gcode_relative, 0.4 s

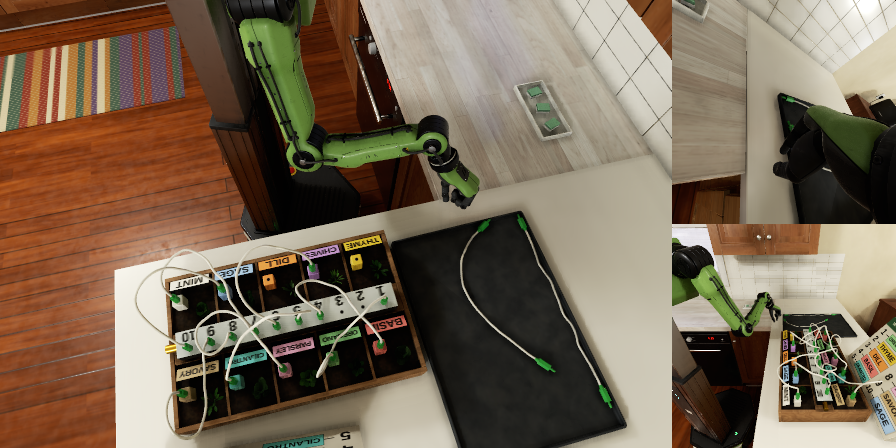R 506 -289 968, -9 -13 -99, 97 -24 -6, 6, tips 15 32 124, 15 63 125, 7 44 74, -10 40 66. Base. Camera 311 -845 1934, -8 42 -90, 99 14 -2

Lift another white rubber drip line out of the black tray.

G91 G1 X33.3 Y-30.3 Z3.1 A5.8 B-5.3 C-13.8 S6.4
